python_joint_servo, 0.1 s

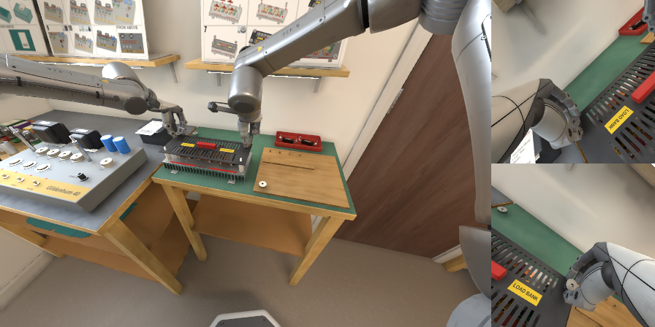R joints 128 40 -119 96 -89 58 -84, 632 -52 95, 0 1 -100, 95 -30 0, 18, tips 16 35 134, 26 68 135, 7 70 135, -11 45 63. L joints 115 64 -118 105 94 -31 34, 716 210 96, 0 1 -100, -87 49 1, 17, tips 16 -34 134, 26 -67 135, 6 -69 135, -11 -45 62. Torso joints 564. Base. Head -5 41. Camera 139 -6 421, 75 -6 -65, -8 -100 0
right.servo_j([2.239, 0.703, -2.084, 1.671, -1.546, 1.005, -1.471])
right.gripper.move(0.018)
right.move_thumb(0.016, 0.035, 0.134)
right.move_index(0.026, 0.068, 0.135)
right.move_middle(0.007, 0.070, 0.135)
right.move_ring(-0.011, 0.045, 0.063)
left.servo_j([2.014, 1.124, -2.056, 1.826, 1.645, -0.543, 0.589])
left.gripper.move(0.017)
left.move_thumb(0.016, -0.034, 0.134)
left.move_index(0.026, -0.067, 0.135)
left.move_middle(0.006, -0.069, 0.135)
left.move_ring(-0.011, -0.045, 0.062)
torso.move(0.564)
base.move(0.000, 0.000, 0.000)
head.move(-0.082, 0.708)

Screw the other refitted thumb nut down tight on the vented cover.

right.servo_j([2.258, 0.563, -2.131, 1.526, -1.374, 1.238, -1.184])
right.gripper.move(0.003)
right.move_thumb(0.017, 0.052, 0.129)
right.move_index(0.024, 0.061, 0.133)
right.move_middle(0.007, 0.063, 0.133)
right.move_ring(-0.011, 0.045, 0.061)
left.servo_j([1.871, 1.139, -1.812, 1.685, 2.018, -0.676, -0.077])
left.gripper.move(0.002)
left.move_thumb(0.017, -0.049, 0.129)
left.move_index(0.025, -0.059, 0.133)
left.move_middle(0.007, -0.061, 0.132)
left.move_ring(-0.011, -0.046, 0.060)
torso.move(0.562)
base.move(0.000, 0.000, 0.001)
